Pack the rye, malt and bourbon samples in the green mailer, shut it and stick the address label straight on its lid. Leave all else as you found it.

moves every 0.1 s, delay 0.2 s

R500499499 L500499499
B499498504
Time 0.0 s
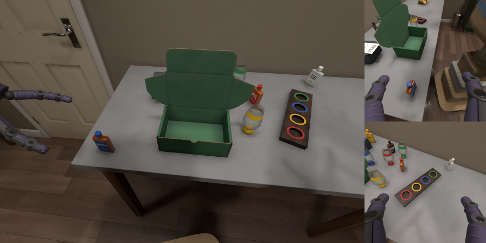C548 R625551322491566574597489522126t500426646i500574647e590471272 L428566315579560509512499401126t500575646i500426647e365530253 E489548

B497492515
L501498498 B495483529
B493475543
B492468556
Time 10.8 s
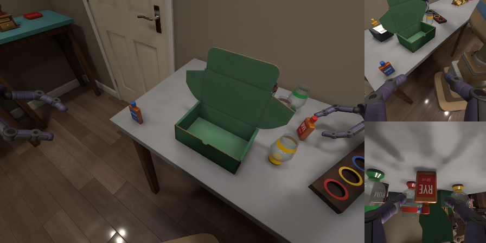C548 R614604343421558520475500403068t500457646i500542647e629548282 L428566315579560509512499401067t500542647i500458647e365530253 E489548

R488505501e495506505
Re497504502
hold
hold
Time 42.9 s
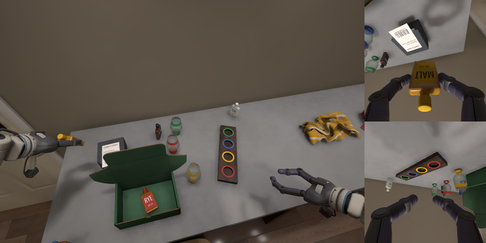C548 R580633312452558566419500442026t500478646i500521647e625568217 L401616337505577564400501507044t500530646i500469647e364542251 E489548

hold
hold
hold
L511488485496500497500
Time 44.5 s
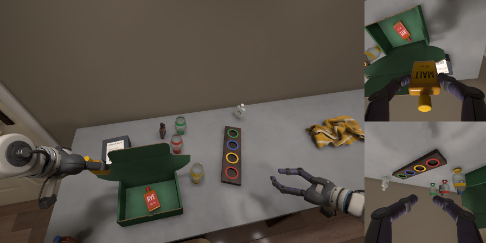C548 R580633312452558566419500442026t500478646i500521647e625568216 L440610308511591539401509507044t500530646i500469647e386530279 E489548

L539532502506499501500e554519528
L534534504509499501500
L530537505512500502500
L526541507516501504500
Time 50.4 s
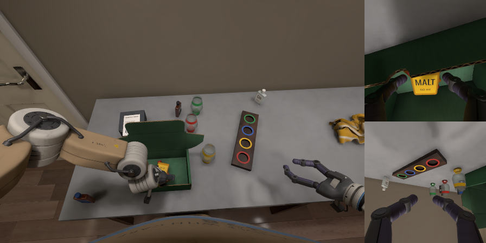C554 R590631303461558572412500452026t500478646i500521647e622566202 L477669309508593536402500520064t500539646i500458646e426569295 E496554

L495461484e497486507
L490460483499501496500
L482466482496504490500
L471473478494503483500
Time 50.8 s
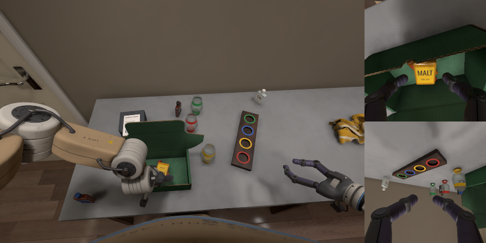C554 R590631303461558572412500452026t500478646i500521647e622566202 L476656304509593537402501521061t500539646i500461646e422564297 E496554

L463479474495500479500
L459484470499496480500
L460489467503493485500
L461495465507491491500
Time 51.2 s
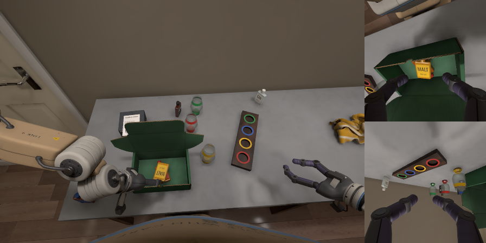C554 R589631303461558572412500452026t500478646i500521647e622566201 L464646294531590530406525521061t500539646i500461646e385560284 E496554

L461500465509491495500
L457504466511491500500
L454505468513492502500
L451507470515492505500e494508449
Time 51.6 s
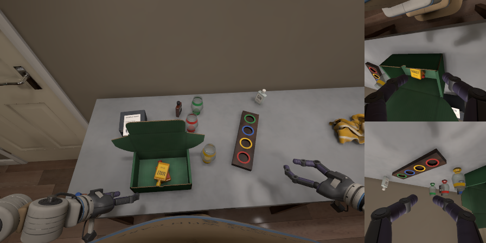C554 R590631303461558572412500452026t500478646i500521647e622566203 L449644281537583541407535513061t500539646i500461646e366566251 E496554

L451507474517493507500e500507461
L449509479518493510500e503509462
L448510485519493513500e506511462
L450512493520493516500e511516466
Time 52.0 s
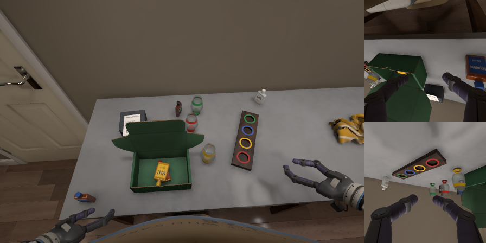C554 R590631303461558572412500452026t500478646i500521647e622566203 L429647270527575560404526510061t500539646i500461646e364569233 E496554

L450513500520494518500e517520468
L465510502514495514500e514516478
L483504501507497507500
hold
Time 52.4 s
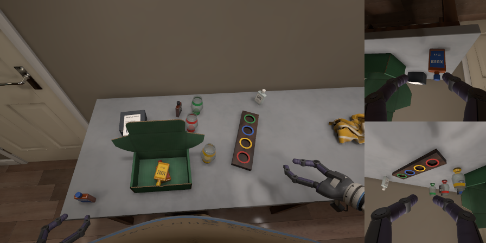C554 R590631303461558572412500452026t500478646i500521647e622566203 L409652269507560580400504506061t500539646i500461646e369574221 E496554

hold
hold
hold
hold
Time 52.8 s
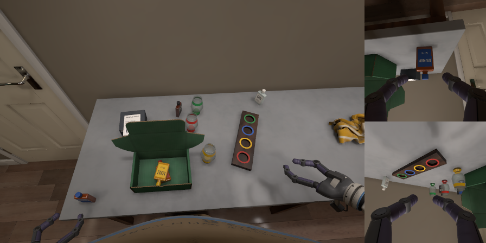C554 R590631303461558572412500452026t500478646i500521647e622566203 L406653269504557582400500504061t500539646i500461646e370575220 E496554

L501500500
hold
hold
L500510514t500502500i500498500e502503502
L500521527499501500500t500503500i500497500e505508506
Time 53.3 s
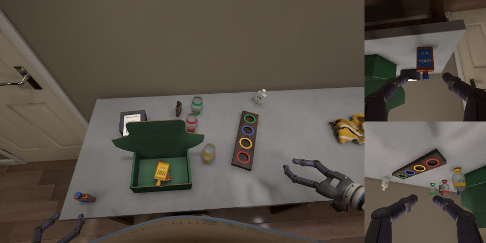C554 R590631303461558572412500452026t500478646i500521647e622566203 L407653269503557582400500504061t500539646i500461646e370576220 E496554

L500522530t500503500
L500519527499501501500i500498500
L501515522
L501512517
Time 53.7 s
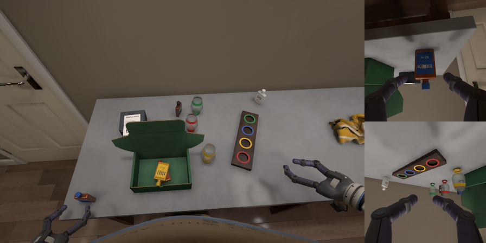C554 R590631303461558572412500453026t500478646i500521647e622566203 L407660279504557582400500505066t500542646i500459646e372580223 E496554

L500506510
hold
hold
hold
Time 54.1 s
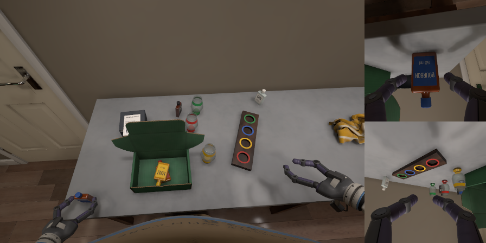C554 R590631303461558572412500452026t500478646i500521647e622566203 L407665285504558582400499505067t500542646i500459646e374582225 E496554

Lt500495500i500505500
hold
Lt500495500i500505500
Lt500495500i500505500
Lt500495500i500505500
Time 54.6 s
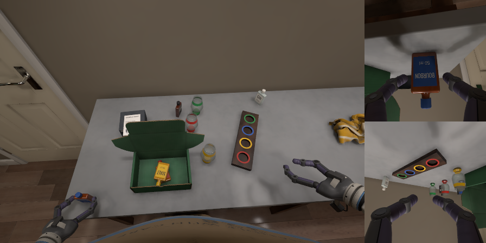C554 R590631303461558572412500452026t500478646i500521647e622566203 L407665285504558582400499505059t500538646i500462646e374581225 E496554

Lt500495500i500505500
Lt500495500i500505500
Lt500494500i500505500
Lt500497499i500503499
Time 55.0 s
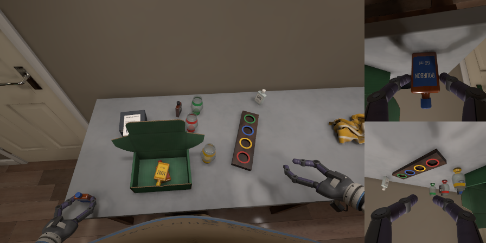C554 R590631303461558572412500452026t500478646i500521647e622566203 L407665285504558582400499505049t500532646i500467647e374581226 E496554

Lt500493498i500510498
Lt500489497i500518496
Lt500488497i500519495
L500495500t500487497i500520495
L500487500i500519495
L502479501
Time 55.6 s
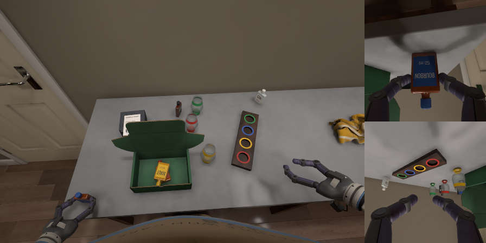C554 R590631303461558572412500452026t500478646i500521647e622566203 L407665285504558582400499505045t500530646i500469646e373581225 E496554

L505473503
L514471509500501501500
L526473517499503502500
L535475523497505502500
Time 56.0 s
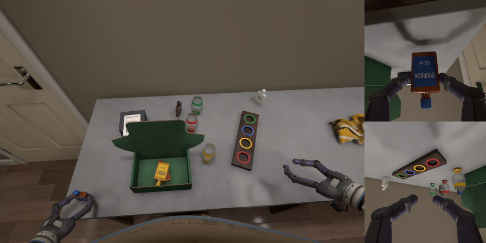C554 R590631303461558572412500452026t500478646i500521647e622566203 L409656286504558581400499505044t500530646i500469646e370577226 E496554

L539476525495508500500
L540476524493509499500
L541476521490510499500e501500526
L544477518489510501500e506506530
